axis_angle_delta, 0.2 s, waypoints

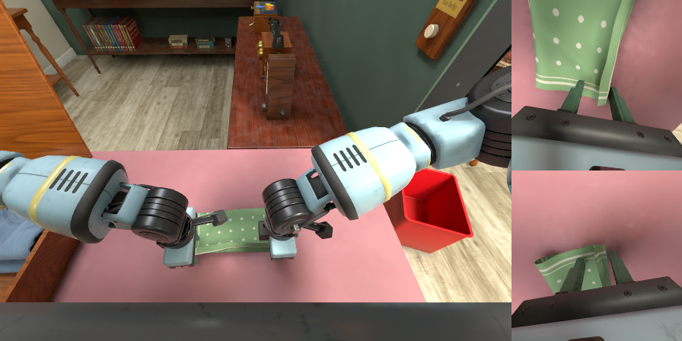R 361 -50 14, 4 1 -100, -100 -6 -4, 43. L 347 151 14, 5 -1 -100, -99 -9 -5, 44. Base. Head 0 52. Camera 184 0 535, 62 0 -79, 0 -100 0

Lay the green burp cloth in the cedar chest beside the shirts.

right position: 0.2 0.0 -0.2; rotation: -0.08 0.97 0.23 0.3; gripper: 4.0
left position: 0.2 0.0 -0.3; rotation: 0.00 1.00 0.00 0.5; gripper: 3.9
base: 0.0 0.0 0.0
